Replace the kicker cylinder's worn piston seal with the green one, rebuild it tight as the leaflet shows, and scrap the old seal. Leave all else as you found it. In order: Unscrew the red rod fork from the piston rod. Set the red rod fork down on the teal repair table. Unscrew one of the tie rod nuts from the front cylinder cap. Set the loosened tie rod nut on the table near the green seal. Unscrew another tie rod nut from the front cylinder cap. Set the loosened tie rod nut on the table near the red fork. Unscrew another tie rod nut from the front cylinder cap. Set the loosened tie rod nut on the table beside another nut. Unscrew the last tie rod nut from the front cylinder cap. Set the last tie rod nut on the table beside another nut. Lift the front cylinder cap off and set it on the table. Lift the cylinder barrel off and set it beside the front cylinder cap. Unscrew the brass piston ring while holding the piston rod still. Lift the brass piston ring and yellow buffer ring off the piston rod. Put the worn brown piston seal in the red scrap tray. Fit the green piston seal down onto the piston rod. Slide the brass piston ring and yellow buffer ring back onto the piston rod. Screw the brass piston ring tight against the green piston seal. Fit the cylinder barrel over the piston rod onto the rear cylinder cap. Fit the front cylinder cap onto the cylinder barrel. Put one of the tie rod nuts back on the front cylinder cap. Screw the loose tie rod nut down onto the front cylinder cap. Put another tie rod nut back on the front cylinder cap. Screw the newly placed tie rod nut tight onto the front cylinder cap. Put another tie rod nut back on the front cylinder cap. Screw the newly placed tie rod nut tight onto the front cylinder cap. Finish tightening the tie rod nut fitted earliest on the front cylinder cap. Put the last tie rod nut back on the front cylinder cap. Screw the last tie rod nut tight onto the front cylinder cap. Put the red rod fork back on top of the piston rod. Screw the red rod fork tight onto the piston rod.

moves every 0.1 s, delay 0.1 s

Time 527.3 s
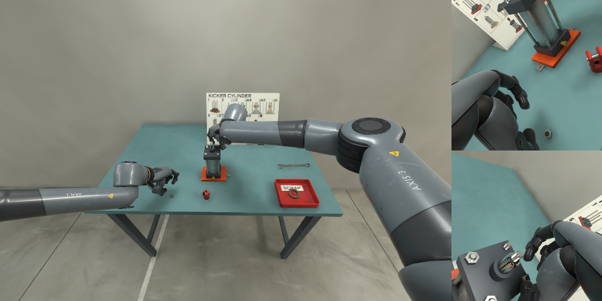C541 R491618390499600500446499584014t517525608i526566609m506544574r487540567e570550311 L440642353500600500465500406016t517476608i526431609m506456575r487460567e381548271 E500542

R508503488t504503499e517494496
R514501493t499501500 L501500501
R515499499t498500500 L504499500
R513499504 L503499500
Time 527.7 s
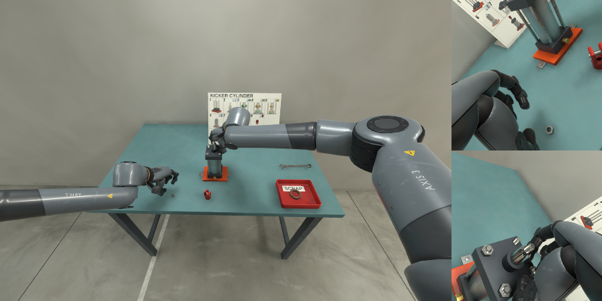C542 R495619387499600500447499585012t519527608i526566609m506544574r487540567e576549309 L440642353500600500465500406016t517476608i526431609m506456575r487460567e381548271 E500542

R510499506t499499500
R511500507
R511501504i500497499 L501500500
R512501504
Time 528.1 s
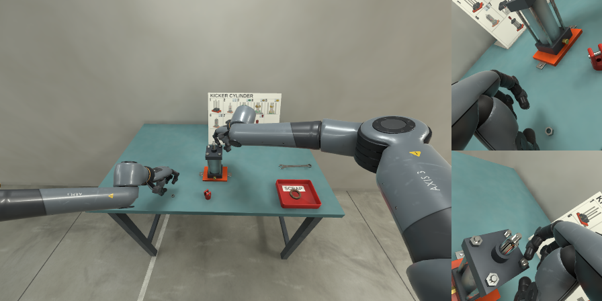C542 R500619389499600500447499585013t518526608i526568610m506544574r487540567e578548309 L441642353500600500465500406016t517476608i526431609m506456575r487460567e382548271 E500542

R503500508
R492499514
R485500512i500501500 L498500500
R485500507
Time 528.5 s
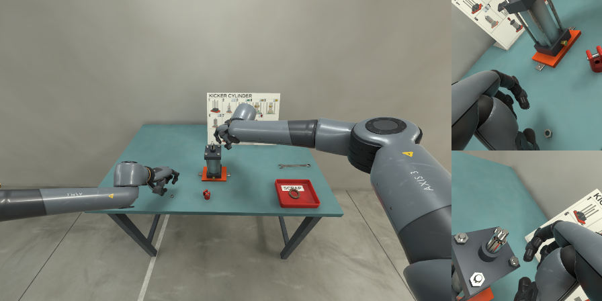C542 R498619394499600500447500585012t518526608i526565609m506544574r487540567e573550310 L441642353500600500465500406016t517476608i526431609m506456575r487460567e382548271 E500542

R489499501
R492499496
R492499493
R489500493
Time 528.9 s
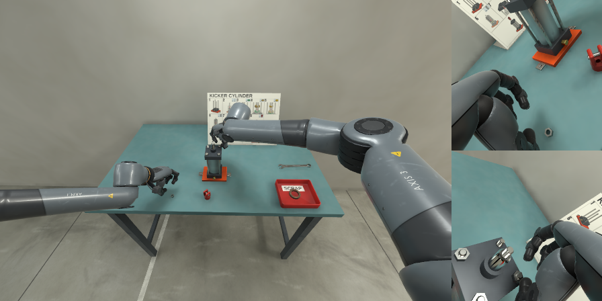C542 R494619393500600500447500585013t515526608i526566609m506544574r487540567e570550311 L441642353500600500465500406016t517476608i526431609m506456575r487460567e381548271 E500542

R486500494
R484501493t504501500e493497502 L498501499
R489501488t506501499 L497501499
R497501484t508503498
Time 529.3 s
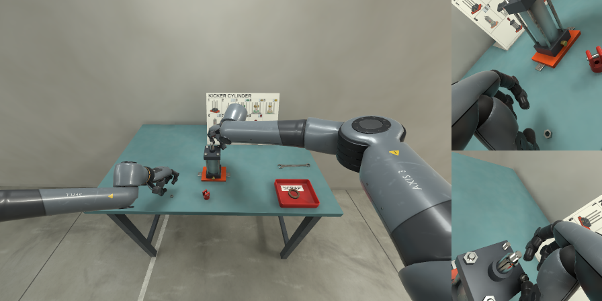C541 R491618390499600500446499584014t516525608i526566609m506544574r487540567e570549311 L440642353500600500465500406016t517476608i526431609m506456575r487460567e381548271 E500542

R508503488
R514501493t500501500
R515500499t498500500 L503499500
R513500504 L503499500
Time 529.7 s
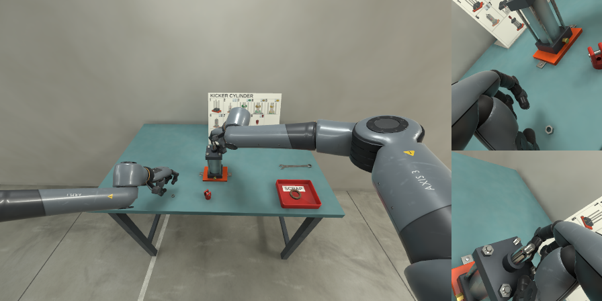C542 R495619387499600500447499585012t518527607i526566609m506544574r487540567e576549309 L440642353500600500465500406016t517476608i526431609m506456575r487460567e381548271 E500542

R510500506 L501500501
R512500507500501499500
R512501505i500498499
R512501504
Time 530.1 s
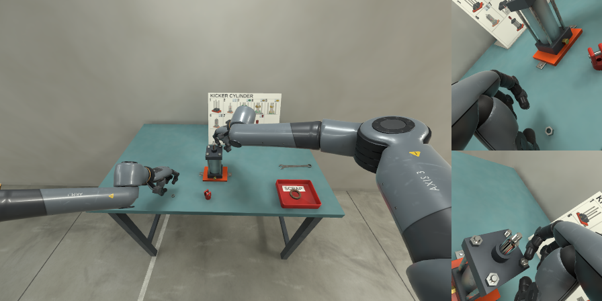C542 R500619389500600500447500585013t517527607i526568609m506544574r487540567e578549309 L441642353500600500465500406016t517476608i526431609m506456575r487460567e382548271 E500542

R503499508i500497499
R492498513i500499500
R489499510 L498500499
hold
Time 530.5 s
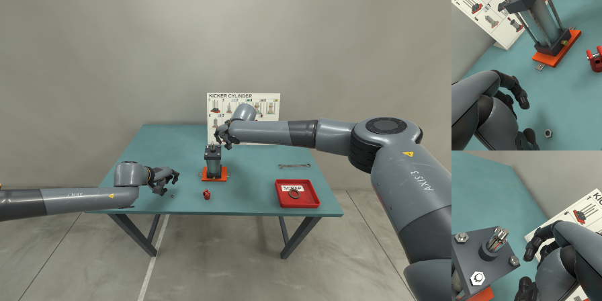C542 R499619393500600500447500585012t517527607i526566608m506544574r487540567e574550310 L441642353500600500465500406016t517476608i526431609m506456575r487460567e382548271 E500542

hold
hold
hold
hold
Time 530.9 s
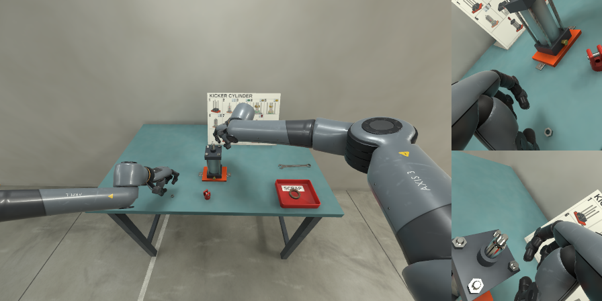C542 R498619393500600500447500585012t517527607i526566609m506544574r487540567e573550310 L441642353500600500465500406016t517476608i526431609m506456575r487460567e381548271 E500542

hold
hold
R495500502
R490500503
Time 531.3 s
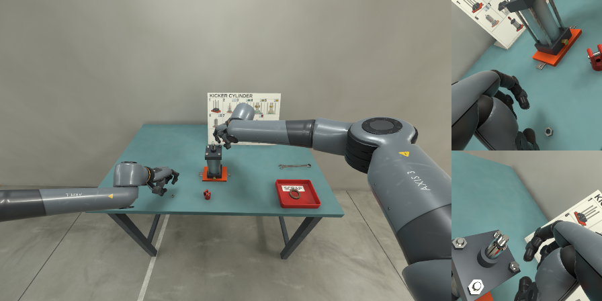C542 R498619394500600500447500585012t517527607i526566609m506544574r487540567e573550310 L441642353500600500465500406016t517476608i526431609m506456575r487460567e381548271 E500542

R489500500
R491500496
R491500493e498496500 L500500500
R489500492t502500501
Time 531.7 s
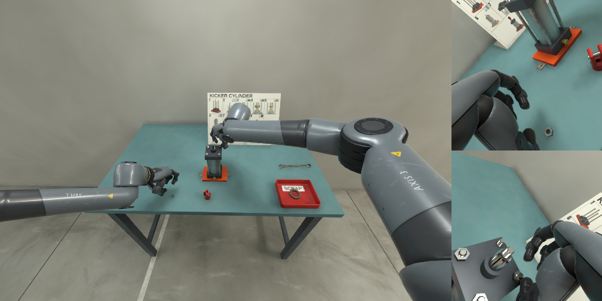C542 R494619393500600500447500585011t514527607i526566609m506544574r487540567e570549311 L441642353500600500465500406016t517476608i526431609m506456575r487460567e381548271 E500542

R486500492
R484500491t505499501
R489500485t508499501 L497500498
R496500479500499501500
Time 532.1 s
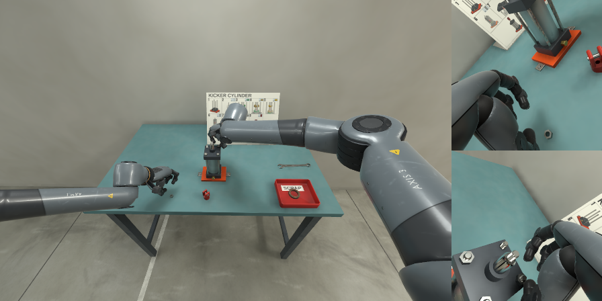C542 R492618391500600500447500585011t510527607i526566609m506544574r487540567e570549310 L440642352499600500465500406016t517476608i526431609m506456575r487460567e381548270 E500542

R500501480t511499500 L497499498
R511500492t503500500
R514501500t499500500 L503500501
R512501506t497500500
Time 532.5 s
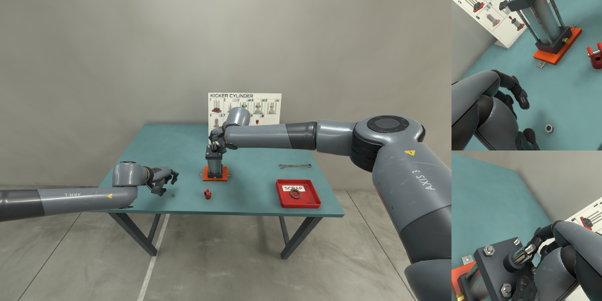C541 R496618387499600501447499584013t520526608i526566609m506544574r487540567e577548310 L441642353500600500465500406016t517476608i526431609m506456575r487460567e382548271 E500542

R511500508 L502500502
R513500508
R514500506 L501500500
R512501504i500499500
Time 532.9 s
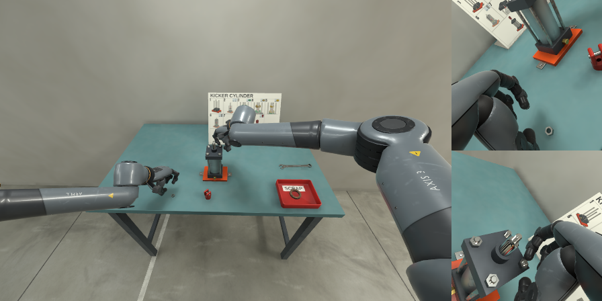C542 R500618389499600501446499584013t517526608i526568609m506544574r487540567e578548309 L441642353500600500465500406016t517476608i526431609m506456575r487460567e382548271 E500542

R503501509500501500500
R493499513e483500505
R490499509 L497500500
R494499504
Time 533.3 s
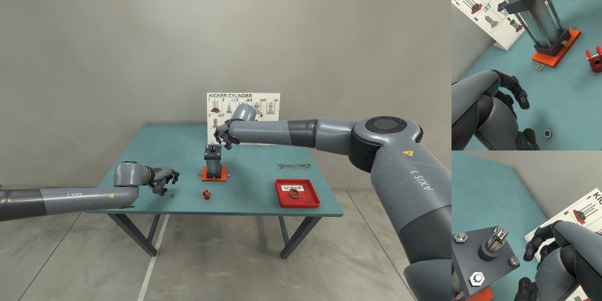C542 R499619393499600500447499585013t517526608i526566609m506544574r487540567e574549310 L441642353500600500465500406016t517476608i526431609m506456575r487460567e382548271 E500542

L500500499
L501499499
L501499499
L500500500
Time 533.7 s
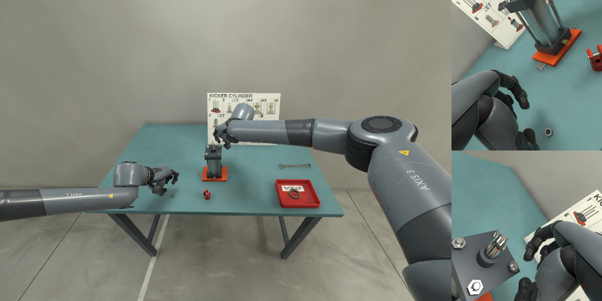C542 R498619394499600501447499585013t517526608i526566609m506544574r487540567e573549310 L440642353500600500465500406016t517476608i526431609m506456575r487460567e381548271 E500542

hold
hold
R497499497500493500500
R493498494500487500500
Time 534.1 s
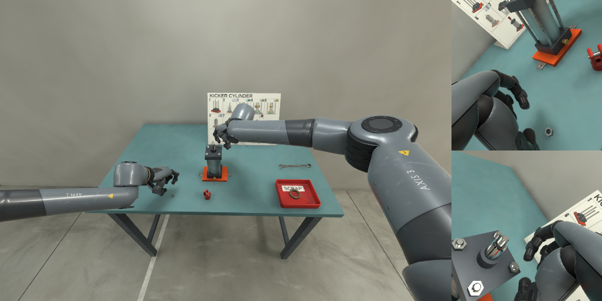C542 R498619393499600501444499583013t517526608i526566609m506544574r487540567e574549310 L441642353500600500465500406016t517476608i526431609m506456575r487460567e382548271 E500542

R491500493500486500500
R492502494500488500500
R495501497500493500500
hold
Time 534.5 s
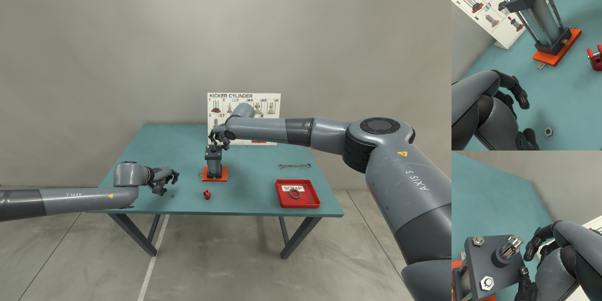C542 R495619391499600501431499572013t517526608i526566609m506544574r487540567e573550310 L441642353500600500465500406016t517476608i526431609m506456575r487460567e382548271 E500542

hold
Rt500503500i500497500
Rt500505500i500495500
hold
Ri500495500
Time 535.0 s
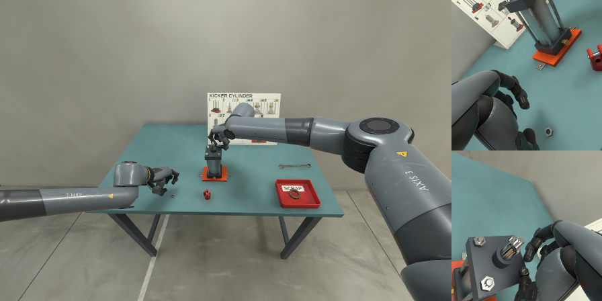C542 R495619391499600500431499572008t517529608i525563609m506544574r487540567e573550310 L441642353500600500465500406016t517476608i526431609m506456575r487460567e381548271 E500542

Rt500497500i500495500
Ri500495500
R500500500i500495500
Ri500495500
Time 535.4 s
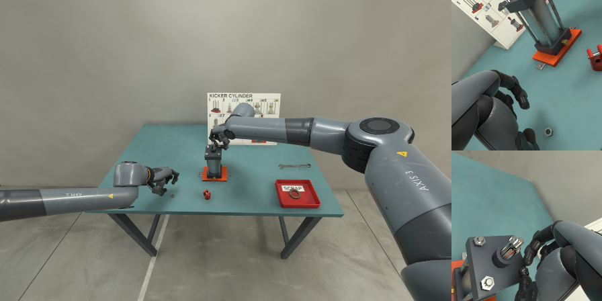C542 R495619391499600501431499572007t517527608i525557609m506544574r487540567e573550310 L441642353500600500465500406016t517476608i526431609m506456575r487460567e381548271 E500542

Ri499495500
Rt500502499i500499499
Rt501507497i500495496m500500499r500500498
Rt501513495i499490492m500500497r500500497
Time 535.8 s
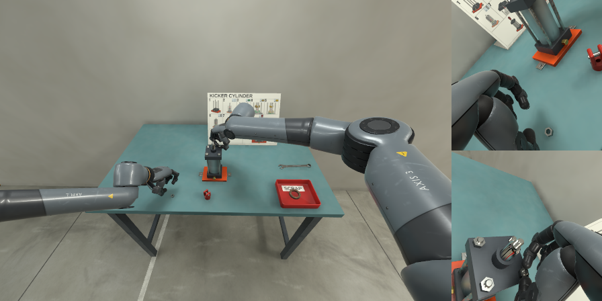C542 R495619391499600500431499572004t517529607i525554608m506544574r487540566e573550310 L441642353500600500465500406016t517476608i526431609m506456575r487460567e382548271 E500542

Rt501513495i499488492
Rt502513495m500500497r500500497
Ri499487491m500500497r500500497
Rt502513494i499486490m500500497
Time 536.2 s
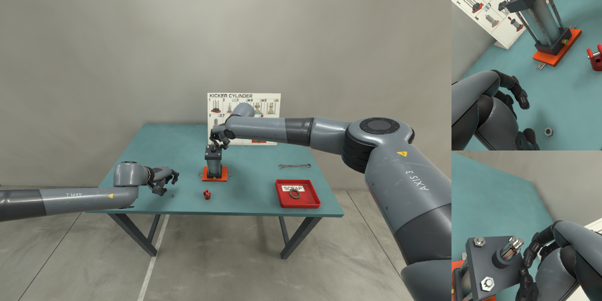C542 R495619391499600501431499572002t517531607i525554609m506544570r487540562e573550310 L441642353500600500465500406016t517476608i526431609m506456575r487460567e382548271 E500542

Rt502516493i498483489m500500497r500500497
Rm500500497
Rm500500497r500501497
R501501500500502500500
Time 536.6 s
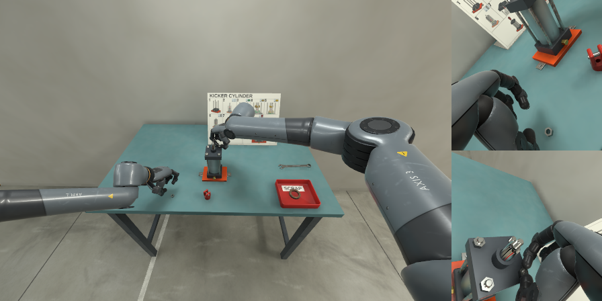C542 R495619391499600501431499572002t517531607i524553610m506544567r487540559e573550310 L441642353500600500465500406016t517476608i526431609m506456575r487460567e382548271 E500542

R501502499500511500500m500500497r500501498
R502502499500520500500
R502502499499525500500e499495500
R503502499499526500500i499483487m500501499r500501499
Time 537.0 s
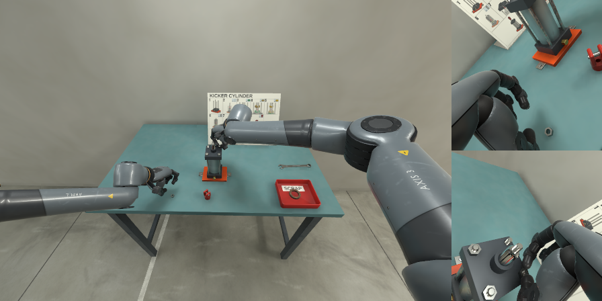C542 R495618391499600500451499587002t515531608i524554610m506544564r487541557e573548310 L441642353500600500465500406016t517476608i526431609m506456575r487460567e382548271 E500542

R503502499500527500500
R503502499500527500500
R503502499500527500500
R503502499500525500500t507516492r500501500
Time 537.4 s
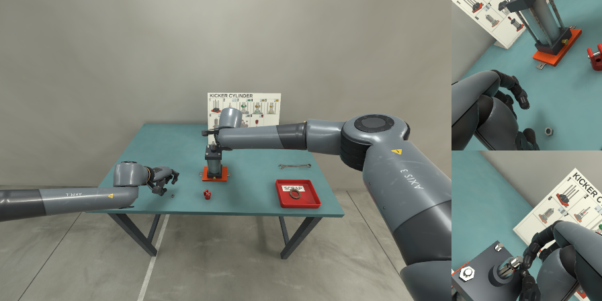C542 R495618391499600501487499599002t513531607i524554610m506545563r487542556e570549311 L441642353500600500465500406016t517476608i526431609m506456575r487460567e382548271 E500542

R502502499500516500500
R502502499
R502502499500502500500
R501500500500500500500
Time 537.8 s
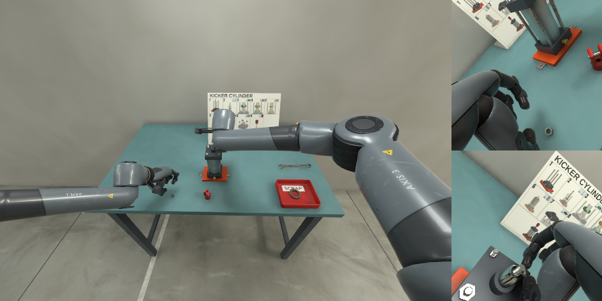C542 R495618391499600501501499600002t512531607i524554610m506545563r486543556e567550311 L441642353500600500465500406016t517476608i526431609m506456575r487460567e382548271 E500542

hold
Rt509516492
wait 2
L500507499
L501514499500499500500
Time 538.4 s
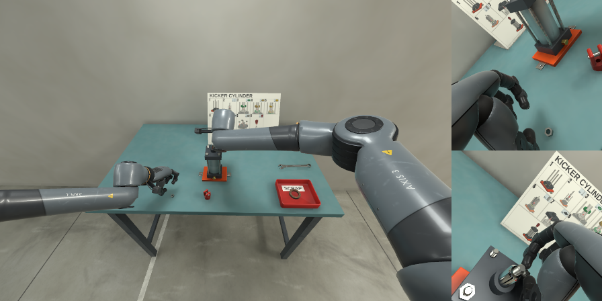C542 R495618391499600501501499600002t513531607i524554610m506545563r486543556e567550311 L441642353500600500465500406016t517476608i526431609m506456575r487460567e382549271 E500542

L501522498500498500500
Rt510517492 L500527498500498500500
L501526498
L501521499500499500500
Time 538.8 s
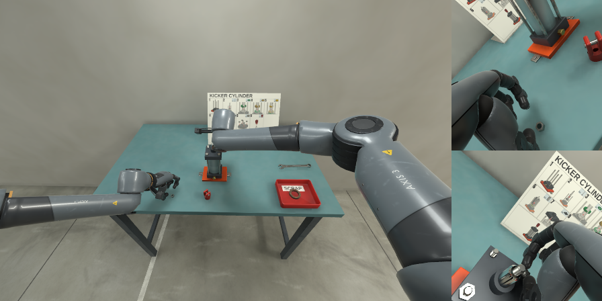C542 R495618391499600501501499600002t513531608i524553610m506545563r486543556e567550311 L441652352500600500467500406016t517476608i526431609m506456575r487460567e383557273 E500542

L501515500
L500511500
L500506499
hold
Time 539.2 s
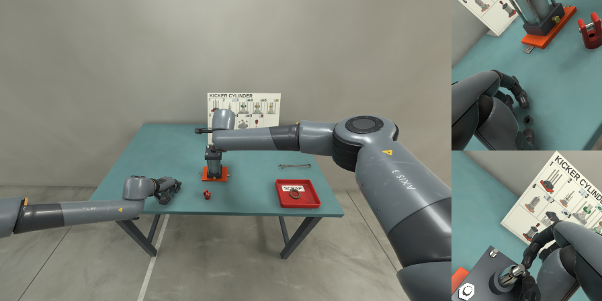C542 R495618391499600501501499600002t513531608i524553610m506545563r486543556e567550311 L441659352500600500468500405016t517476608i526431609m506456575r487460567e383561273 E500542

hold
L500500502
Rt511517492i499482486 L500500503
L501501502
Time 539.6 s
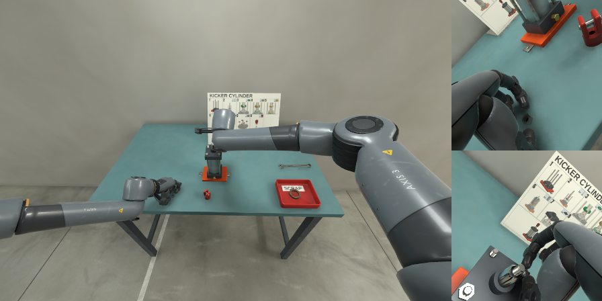C542 R495618391499600501501499600002t514531608i524553610m506545563r486543556e567550311 L441659353500600500468500405016t517476608i526432609m506456575r487460567e383561273 E500542

hold
L500502500i500499501
hold
hold
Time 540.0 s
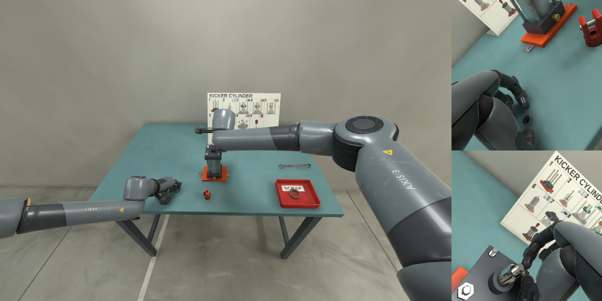C542 R495618391499600501501499600002t515531608i524553610m506545563r486543556e567550312 L441659353500600500468500405016t517476607i526432608m506456575r487460567e383561274 E500542

Lt500495500i500504500
hold
Li500505500
Li500504500
Li500504501
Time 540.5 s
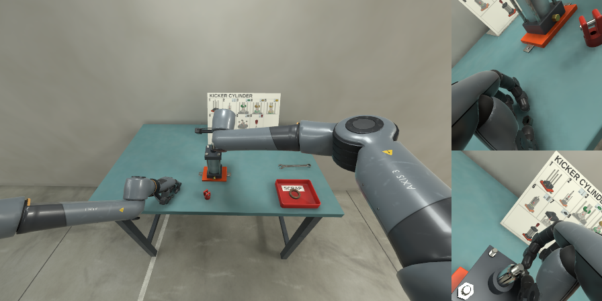C542 R495618391499600501500499600002t515531608i524553610m506545563r486543556e567550312 L441659353500600500468500405009t517472607i526436608m506456575r487460567e383561274 E500542

Lt500498501i500504501
Lt500497501i500504501
Lt500497500i500505500
Lt500497500i500505500
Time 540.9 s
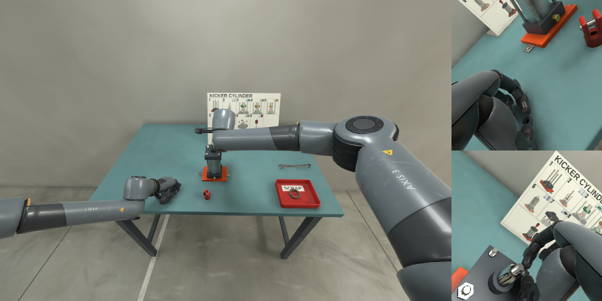C542 R495618391499600501500499600002t515531608i524553610m506545563r486543556e567550312 L441659353500600500468500405004t517470608i525441609m506456575r487460567e383561274 E500542

Lt500497500i500505500
Lt500499499i500501499m500500499
L500502499t501496498i500503497m500500497r500500498
Lt501494497i500506496r500500497
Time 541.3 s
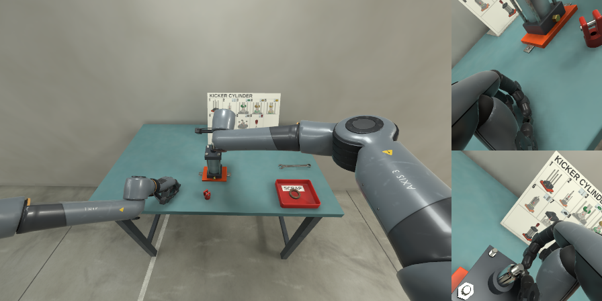C542 R495618391499600501500499600002t515531608i524553610m506545563r486543556e567550311 L441659353500600500468500405002t517468607i525443608m506456574r487460566e383561274 E500542

Lm500500497
Lt501493498i500507497m500500497r500500497
Lm500500497r500500497
Lm500500497r500500497
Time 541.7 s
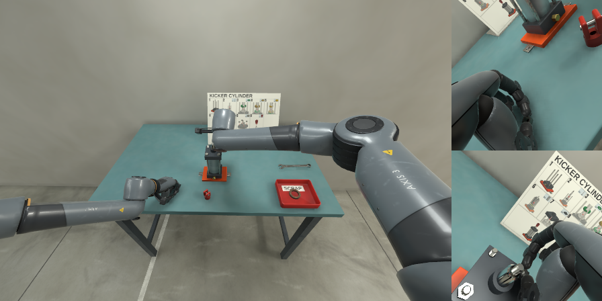C542 R495618391499600501500499600002t515531608i524553610m506545563r486543556e567550311 L441659353500600500468500405001t517468607i525444608m506456570r487460562e383561274 E500542

Rt510518491i499482485 Lm500500497r500500497
hold
Rt505509496i499490493 L500497500m500500497r500499497
R500499500t499500500i500499500 L500489500
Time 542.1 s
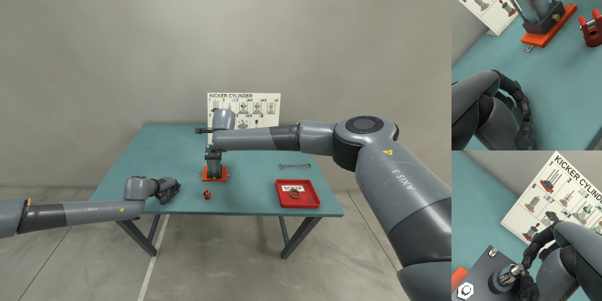C542 R495618391499600501500499600003t516530608i524553610m506545563r486543556e567550311 L441659353500600500468500405001t517467607i525444609m506456567r487460559e383561273 E500542

Rt500499500i500501500 L500477501i499508496m500500497
R500498500t500498500i500502500 L500466501m500499498r500499499e496474496
R500494500t500497500i500503500e500499501 L502456504e498468497
R501488500t500496500i500506500m500499502r500499502e502494500 L506449510500501500500e500465499
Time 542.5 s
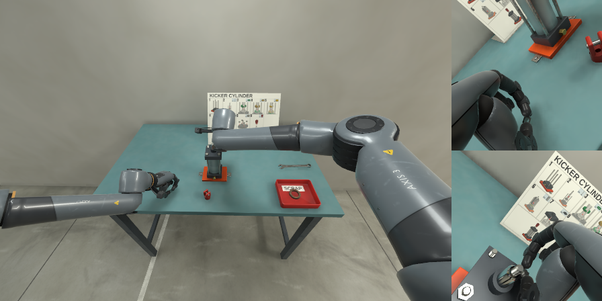C542 R495617391499600501501499600005t515528608i525555610m506545563r486543556e568549311 L441645354500600500468500405001t517468607i525444609m506456564r487458557e382551272 E500542

R509485503t501493501i501512500m500499505r500499505 L511447518500503500500
R522485508t501493500i501512499m500500506r500499505 L516450527500505500500
R538489507500498500500t502497499m500500506r500499505 L521458535500506501500
R550493501500496500500t501501499m500500506r500499505e542491487 L526466542500507501500
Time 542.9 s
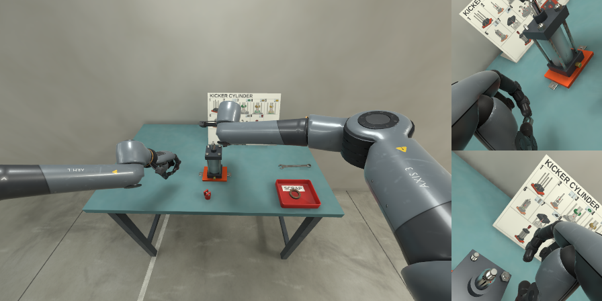C542 R504611393499600501500499600019t516521608i526568609m506544569r487542562e575546310 L448624364500600500461501408001t517468607i525444609m506455564r487458557e386540277 E500542

R555497488500493500500m500499505r500499504e550490481 L528472546500507501500
R551500470499489500500t500502500r500499503e557489472 L530475548500508500500
R543502456499486500500m500500502e556491466 L531478544500508500500
R539502450499485500500e552490461 L534481540501507500500
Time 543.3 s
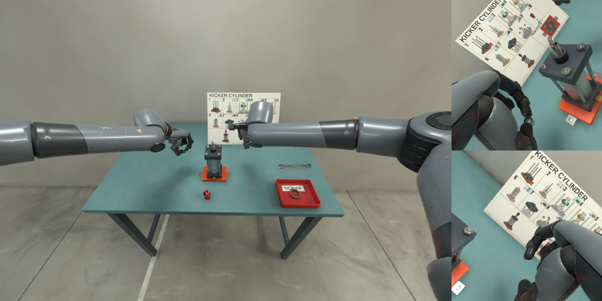C542 R525610382499600501485499599016t517524607i526569609m506543574r487540566e597542299 L460613384500600499450499413001t517468607i525445609m506455564r487458557e399536292 E500542

R533507453499486500500e543493462 L537488530501506500500
R526513462499489500500e529497470 L538497515501504500500
R517518474499492499500 L533502504501502500500
R508519487 L523504497
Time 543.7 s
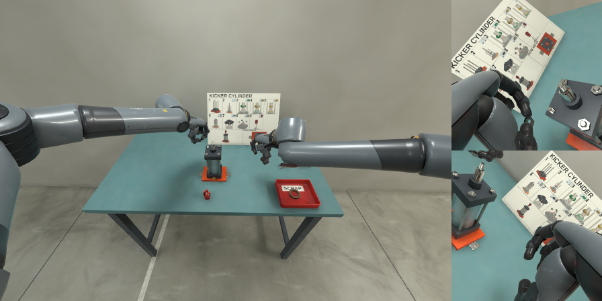C542 R537615366500600501469499595016t517524607i526569609m506544575r487540566e611540286 L476610392500600500445500417001t517468608i525445609m506455564r487458557e411538302 E500542

R502515496499498500500 L512504496
L504502498
R499501500
hold
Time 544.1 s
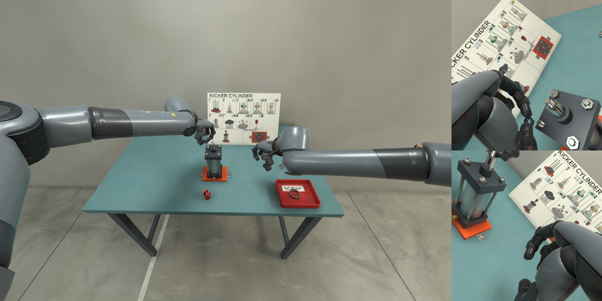C542 R538619364500600500467500594016t517524607i526569609m506544575r487540566e612542285 L480611391500600500445500417001t517468608i525445609m506455564r487458557e413538302 E500542

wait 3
R499500500 L500501500
L500501499
hold
hold
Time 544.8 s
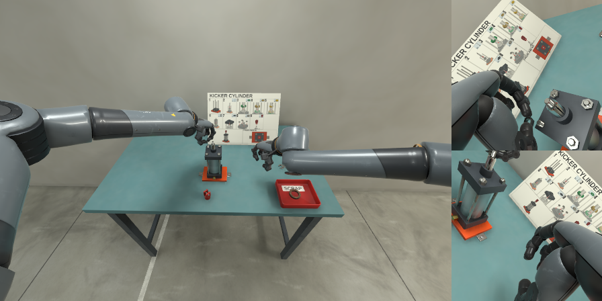C542 R538619364500600500467500594016t517524607i526569609m506544575r487540566e612542285 L480612391500600500445500417001t517468608i525445609m506455564r487458557e413538302 E500542

hold
L501503499
L503506499
L504507498
L503506499500501500500
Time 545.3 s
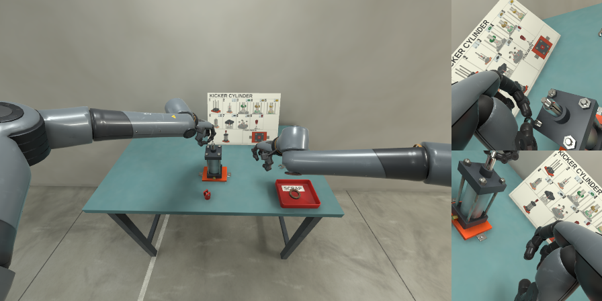C542 R538619364500600500467500594016t517524607i526569609m506544575r487540566e612542285 L481613391500600500445500417001t517468608i525445609m506455564r487458557e413539303 E500542

L502506499
L501504500
hold
hold
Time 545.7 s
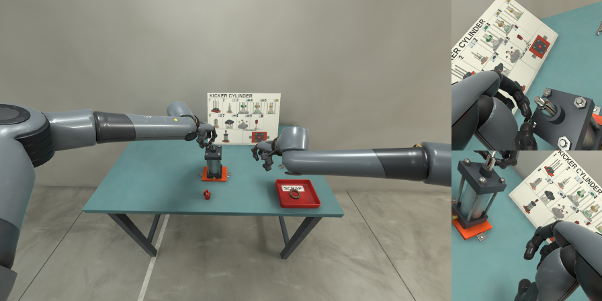C542 R538619364500600500467500594016t517524607i526569609m506544575r487540566e612542285 L481615390500600500444500417001t517468608i525445609m506455564r487458557e413540303 E500542

hold
L500502499
L500503499
L500503500
L500503500t502491497i499509495r500499499
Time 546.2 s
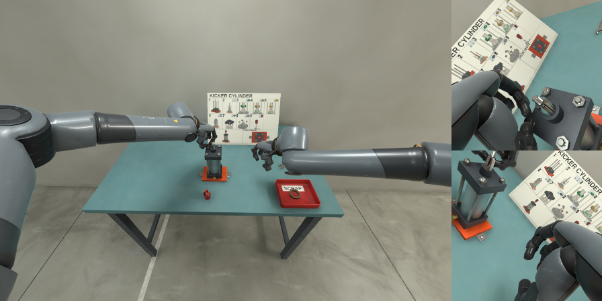C542 R538619364500600500467500594016t517524607i526569609m506544575r487540566e612542285 L481616390500600500444500417001t517467607i525444609m506455564r487458557e413540303 E500542

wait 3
Lt501496499i500504498
L499501500t500500499i500501500
Lt500501500i500499500
Lt500502500i500498500
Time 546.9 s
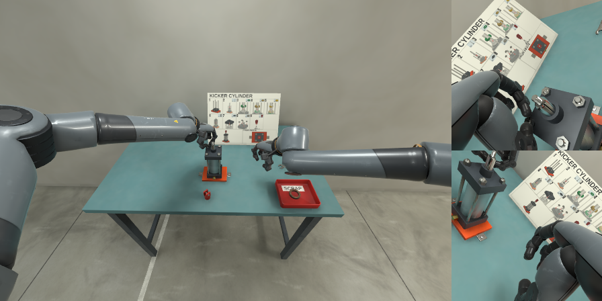C542 R538619364500600500467500594016t517524607i526569609m506544575r487540566e612542285 L481616390500600500444500417002t517468607i525444609m506455564r486457556e413541303 E500542

L498501499t500503500i500497500
L498501498t500504500i500496500
L498501499t500507501i501490500m500501504r500501504
Lt500504500i501489499m500501507r500503506
